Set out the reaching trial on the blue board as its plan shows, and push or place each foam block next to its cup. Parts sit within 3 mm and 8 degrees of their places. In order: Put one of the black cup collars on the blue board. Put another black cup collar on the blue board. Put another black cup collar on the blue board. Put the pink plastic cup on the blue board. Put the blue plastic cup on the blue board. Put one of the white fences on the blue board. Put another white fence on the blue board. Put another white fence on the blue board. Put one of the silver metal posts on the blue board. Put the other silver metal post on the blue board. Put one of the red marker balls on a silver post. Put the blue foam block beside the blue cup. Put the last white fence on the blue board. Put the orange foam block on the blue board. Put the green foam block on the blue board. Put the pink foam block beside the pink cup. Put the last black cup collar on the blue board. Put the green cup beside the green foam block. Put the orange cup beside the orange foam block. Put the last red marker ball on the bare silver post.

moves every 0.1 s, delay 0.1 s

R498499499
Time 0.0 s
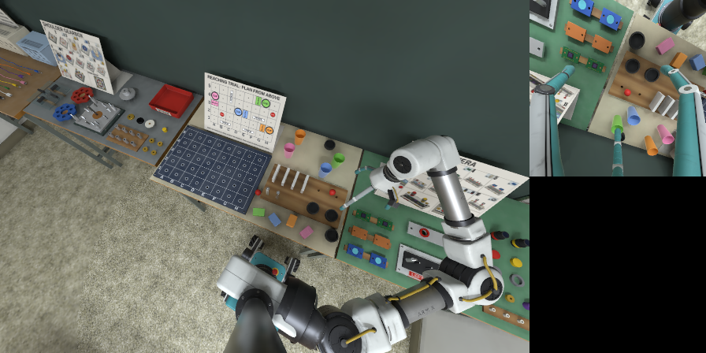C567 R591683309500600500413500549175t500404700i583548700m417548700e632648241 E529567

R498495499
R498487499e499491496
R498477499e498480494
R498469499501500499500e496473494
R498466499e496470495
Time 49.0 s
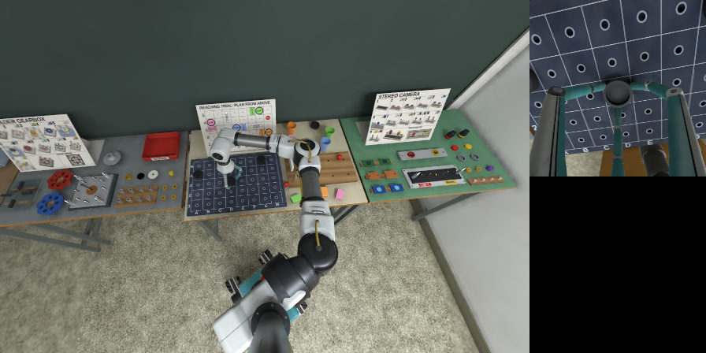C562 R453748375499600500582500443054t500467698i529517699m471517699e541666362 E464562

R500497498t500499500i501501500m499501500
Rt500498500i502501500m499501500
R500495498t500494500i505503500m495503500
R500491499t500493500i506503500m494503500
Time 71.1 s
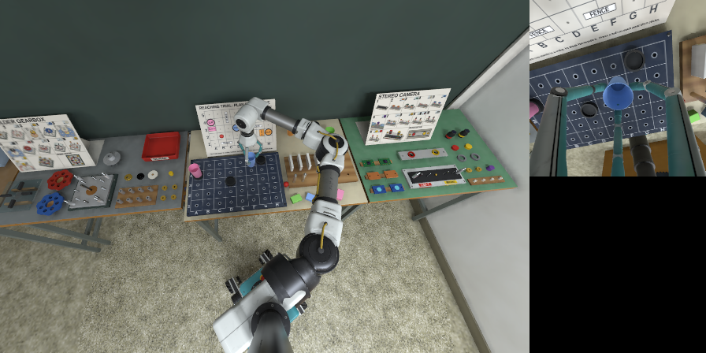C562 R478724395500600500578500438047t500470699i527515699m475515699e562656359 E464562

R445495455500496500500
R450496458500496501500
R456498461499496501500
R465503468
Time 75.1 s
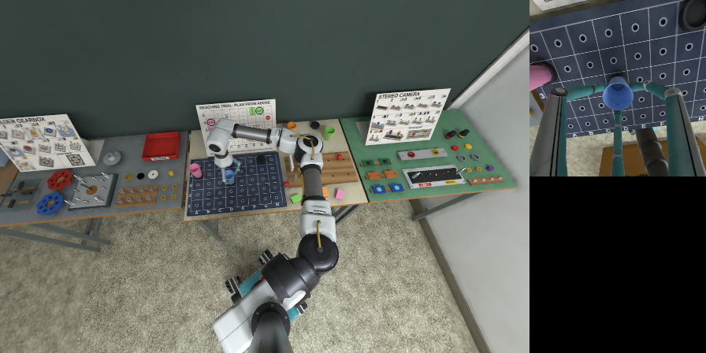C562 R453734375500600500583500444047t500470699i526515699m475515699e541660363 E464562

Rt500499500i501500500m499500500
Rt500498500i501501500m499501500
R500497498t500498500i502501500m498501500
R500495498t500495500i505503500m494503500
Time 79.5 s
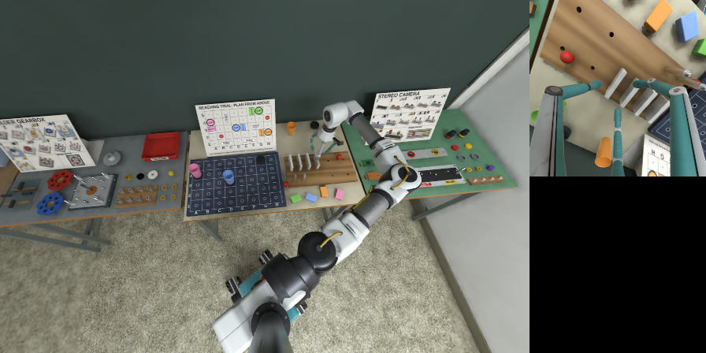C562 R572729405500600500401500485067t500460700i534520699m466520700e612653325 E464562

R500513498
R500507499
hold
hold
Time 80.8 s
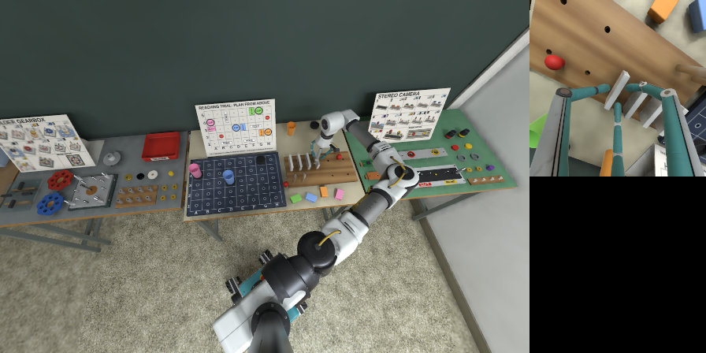C562 R573741406500600500400500490035t500476700i521512699m478512700e611654325 E464562

R500504499t500501500i499500500m501500500
Rt500503499i495497499m505497499
Rt500496501i502501501m498501501
R500499498
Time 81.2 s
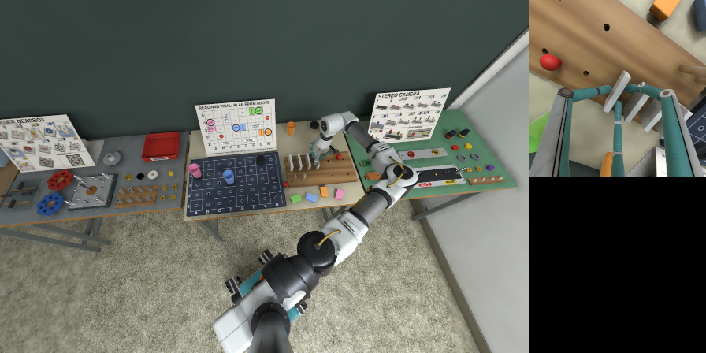C562 R573743406500600500400500490026t500481698i517510698m483510698e611654326 E464562

Rt500497501
hold
Rt500505500i496498500m504497500
Ri494496500m508495500
Rt500505500i496498500m504498500
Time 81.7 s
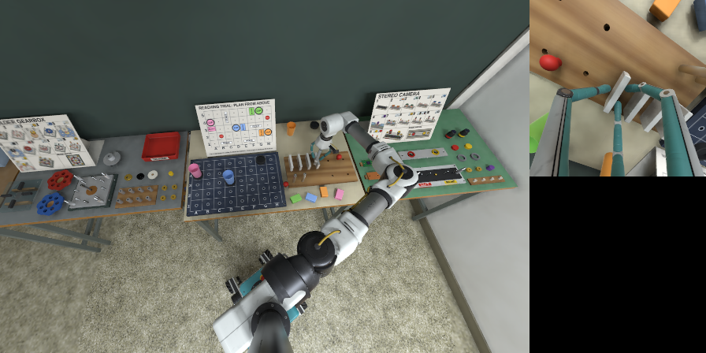C562 R573744406500600500400500490030t500479700i518511699m481511699e611654326 E464562

Rt500505500i496498500m504498500
Rt500506498i494496498m507496498
Rt500518493i477487490m523486490
Rt500529487i465479481m535478481
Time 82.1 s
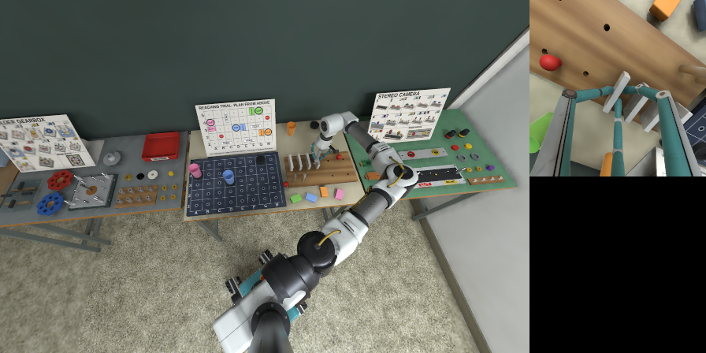C562 R573744406500600500400500490017t500485700i512508699m488508699e611654326 E464562

Rt500530486i471479483
R499496498t500527489i478480487m524479486
R499492498t500525490i481480488m522479487
R499486499i477482487m525481486
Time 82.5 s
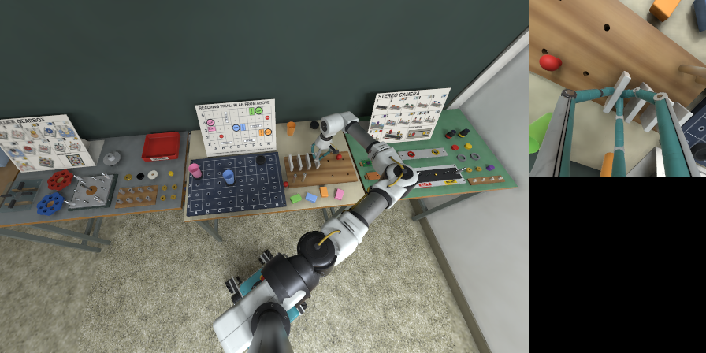C562 R573744406500600500400500490006t500487698i504507696m496507697e611654326 E464562

R500481499t500524491m524482487
R498473499i478483488m523482487
R495464498t500523491
R486457497i479483489m522483488
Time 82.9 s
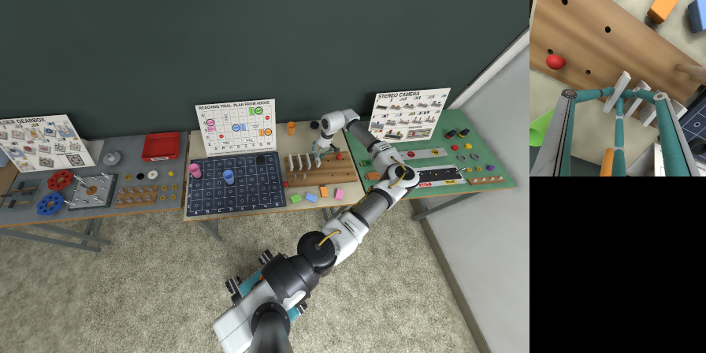C562 R573739406500600500400500490006t500487698i504507696m496507697e611653325 E464562

R472453496t500522492i480484489
R456457495
R443465494m521483488
R434477493t500521492i481484490m520484489
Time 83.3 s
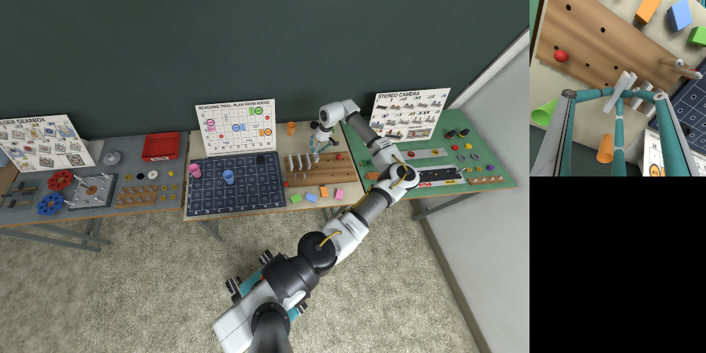C562 R566725405500600501400500490006t500487698i504507696m496507697e610653327 E464562

R430486493i481485490
R428493493
R428496492
R428498492e463503532
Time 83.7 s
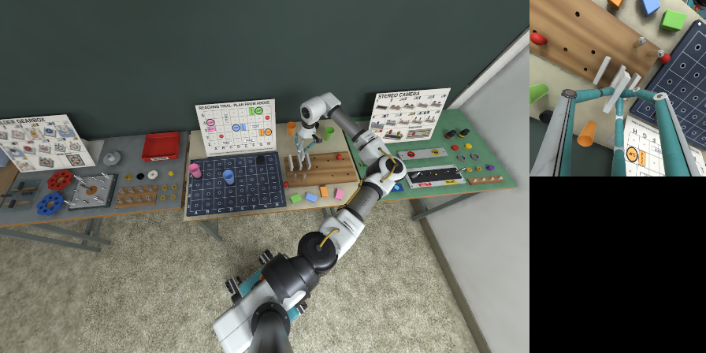C562 R544720404500600500400501490007t500487698i504507696m496507697e602654336 E464562

R428498492e462502530
R427498493e460501529
R427498493500500501500
R427498493
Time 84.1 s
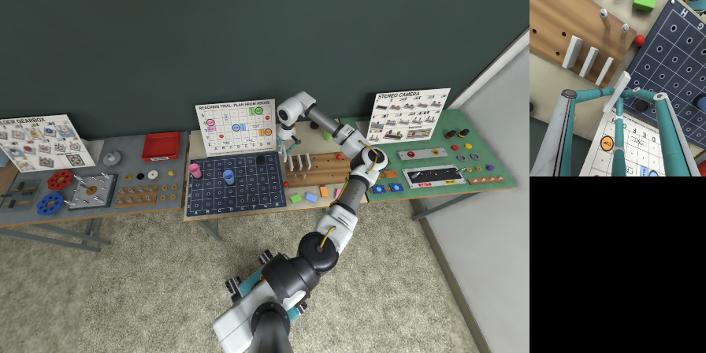C562 R521720402501600500400501490007t500487698i504507696m496507697e590655346 E464562

R428498492
R428498492
R428498492
R427498492
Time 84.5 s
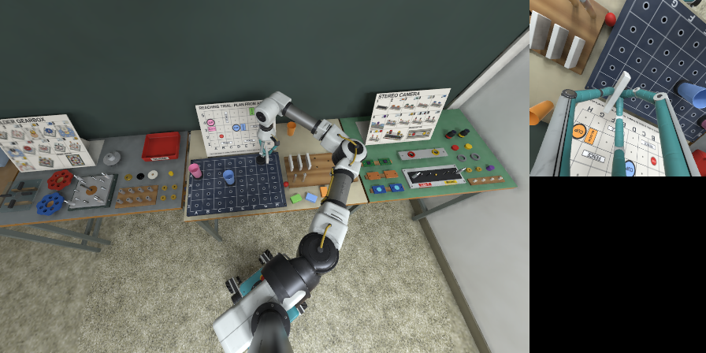C562 R499719400500600500400500490007t500487698i504507696m496507697e574656355 E464562

R427498492
R427499492
R428499493
R428501493
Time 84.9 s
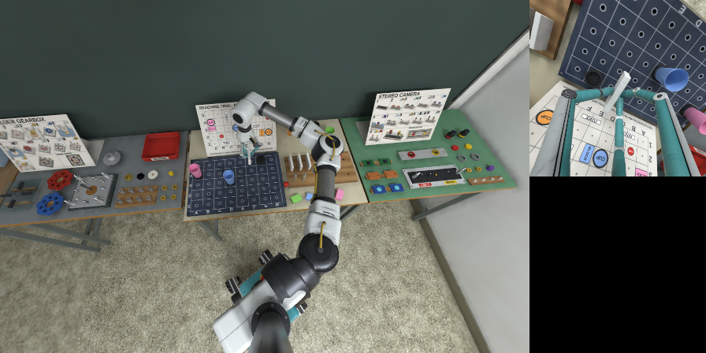C562 R475719398500600499400500490007t500487698i504507696m496507697e555657361 E464562

R428503492
R430509492
R435515493
R444522494
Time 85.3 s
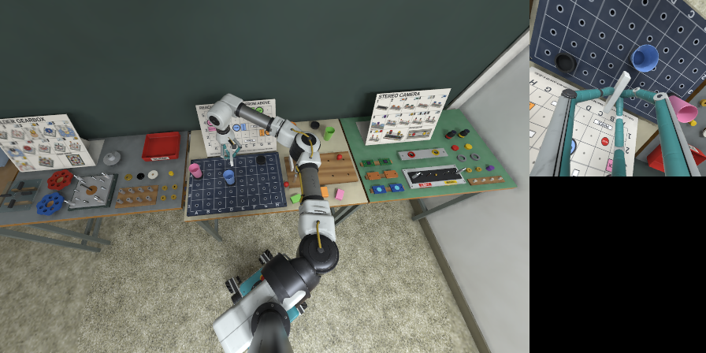C562 R453721396500600499400500490007t500487698i504507696m496507697e534657363 E464562

R456529494
R470531495
R483531497
R492526498
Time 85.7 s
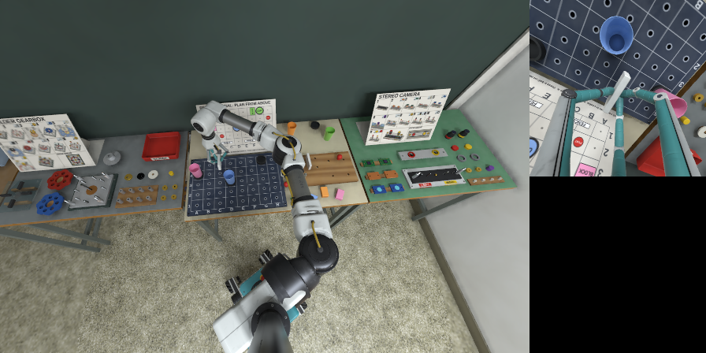C562 R437729395500600499400500490007t500487698i504507696m496507697e520661362 E464562

R497519498
R499511499
hold
hold
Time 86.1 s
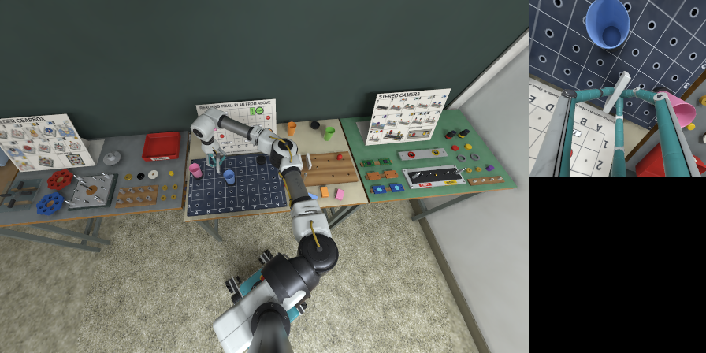C562 R435737395500600500400500490007t500487698i504507696m496507697e518664361 E464562

hold
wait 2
R501499499
R501499500
R501500500
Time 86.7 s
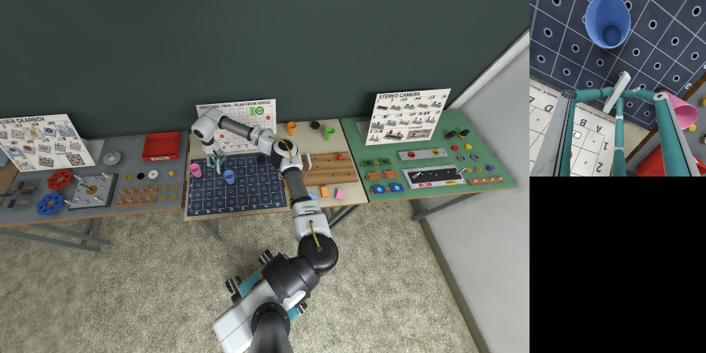C562 R435738395500600500400500490007t500487698i504507696m496507697e518665361 E464562

R501502500m519484490
R500504499
R500505499
R500505499
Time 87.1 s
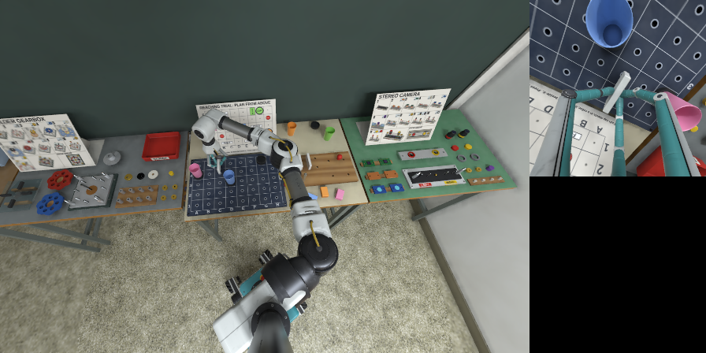C562 R435739396500600500400500490007t500487698i504507696m496507697e518665361 E464562

R500505498
R500505498
R499505498t500520493i482485491
R499504498
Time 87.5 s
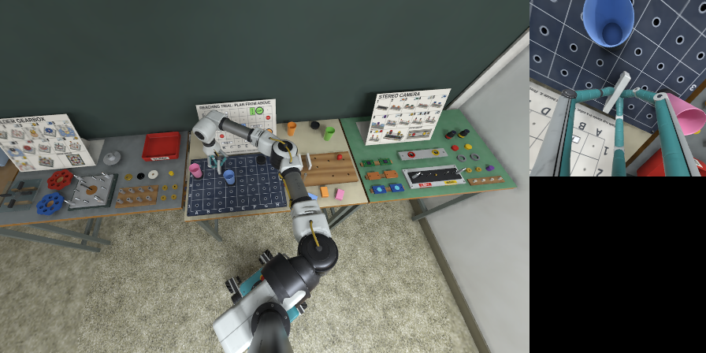C562 R435741396500600500400500490007t500487698i504507696m496507697e518666361 E464562

R499504498
R499503498
R500503498t500519493i484486491m518486490
Rm517486491
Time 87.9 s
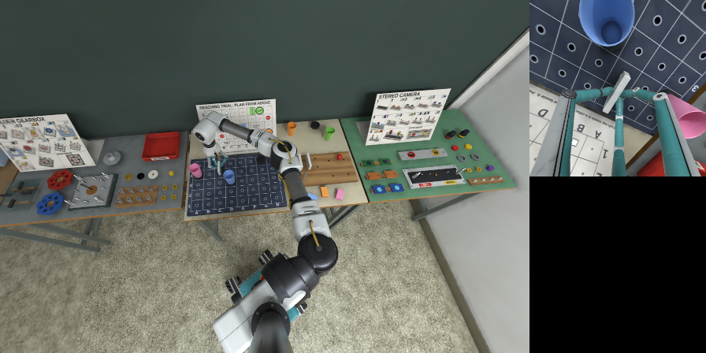C562 R435743396500600500400500490007t500486698i504507697m496507697e518667361 E464562

Rt500518494i484487492
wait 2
R500499498t500509497i492493496m509493496
R500497498t500500499i500500501m500500501
Rt500499500i501500500m499500500
Rt500499500i501501500m499501500
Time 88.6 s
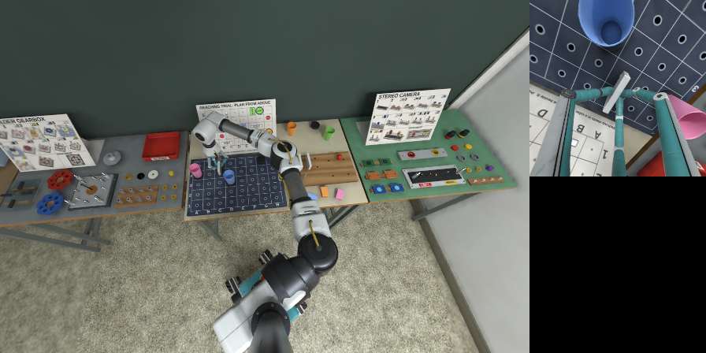C562 R435743396500600500400500490009t500485698i505507697m495507698e518667361 E464562

Rt500499500i502501499m498501499
R500497499t500498500i502501500
R500495499t500493500i510503501m490503501
R500491499t500494501i511503502m490503502
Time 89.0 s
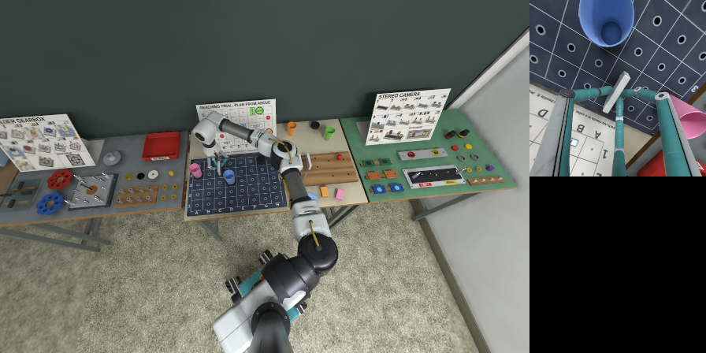C562 R435742395500600500400500490013t500483698i507509697m493509697e518667361 E464562

R501480499t500497501i509502502m491502502
R506470499i505501501
R522467500m498500500e521482506
R540471501e539485507
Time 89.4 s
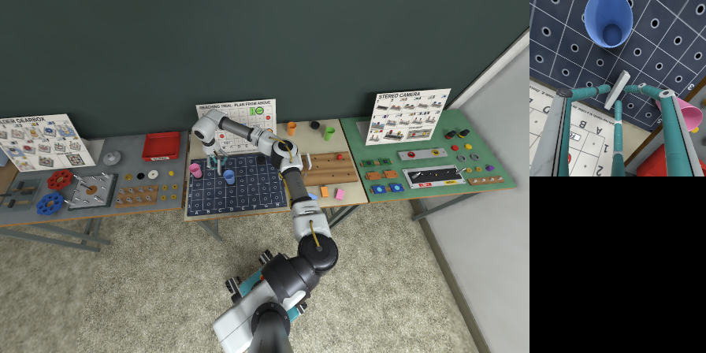C562 R436738395500600500400500490030t500477699i518511699m482511699e519665361 E464562

R558481502m499500500
R567489503
R572495503
R573497503
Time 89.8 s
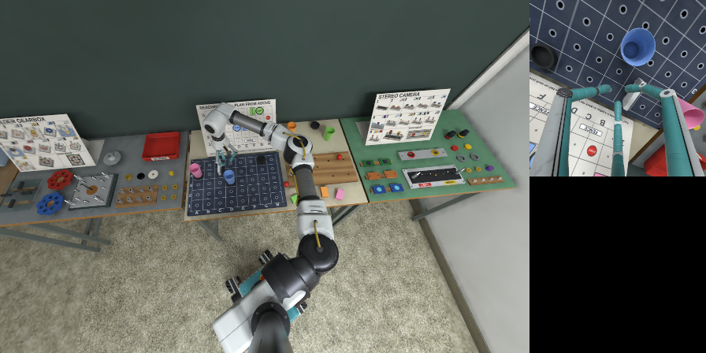C562 R451731397499600501400500490032t500478699i519512699m481511699e534661363 E464562

R574496504
R574496504
R574497504
R574498503
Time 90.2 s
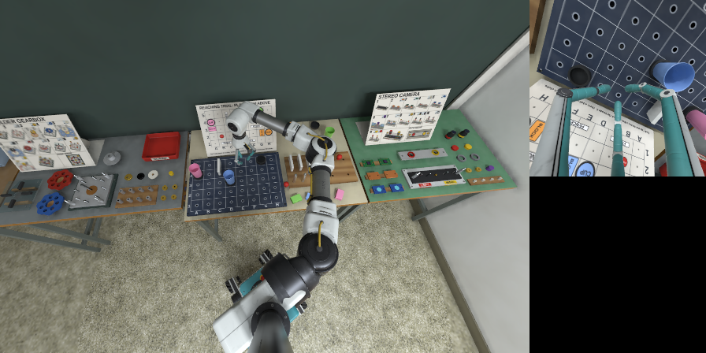C562 R474730398499600501400499490032t500478699i519512699m481511699e556661361 E464562

R573497503
R573497503
R573496504
R574497504
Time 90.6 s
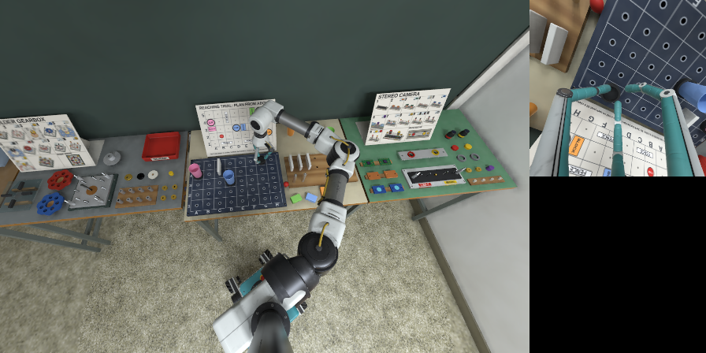C562 R497730400499600500400499490032t500478699i519512699m481511699e575660354 E464562

R574497504
R574497503
R573497503
R573497503
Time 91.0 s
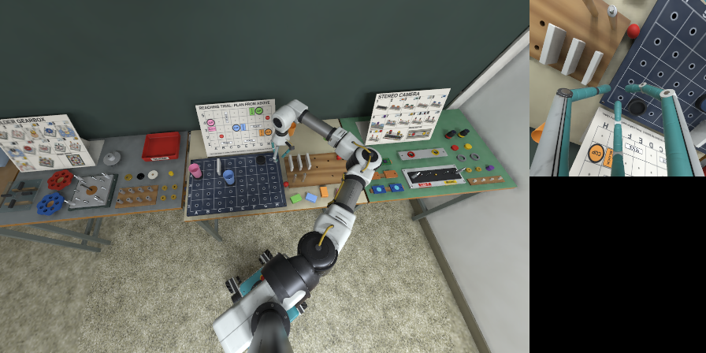C562 R521729401499600500400499490032t500478699i519512699m481511699e591658345 E464562

R572497504
R569497504
R562498503
R554500502
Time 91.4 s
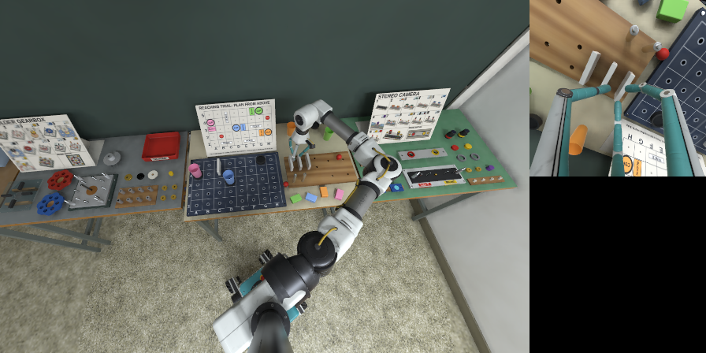C562 R544729403499600500400499490032t500478699i519512699m481511699e603655335 E464562

R540506501
R527512500
R515514499
R507512499
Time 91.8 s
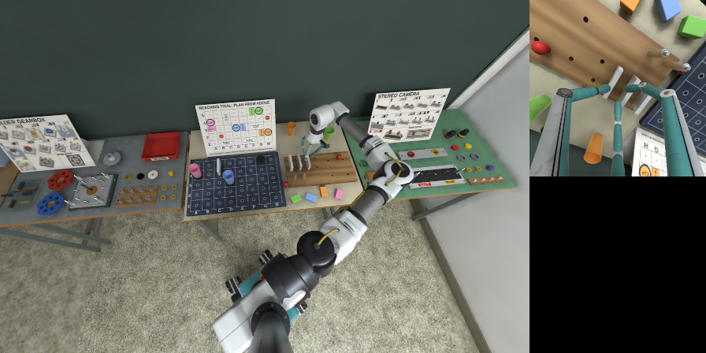C562 R559731404499600500400499490032t500478699i519512699m481511699e608654329 E464562

R502507499
hold
hold
hold
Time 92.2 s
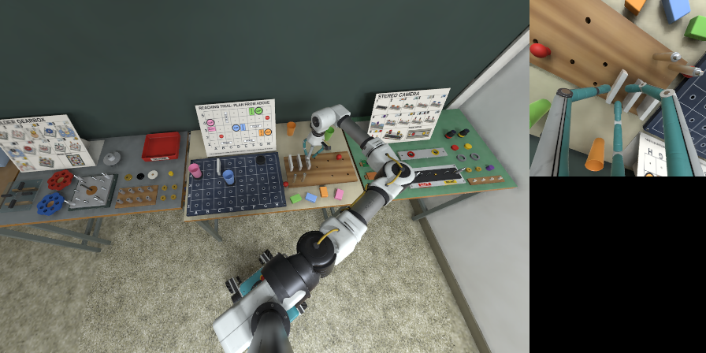C562 R561734404500600500400500490032t500478699i519512699m481511699e609654328 E464562

hold
R499501499
R499505499
R499512500
R499517500
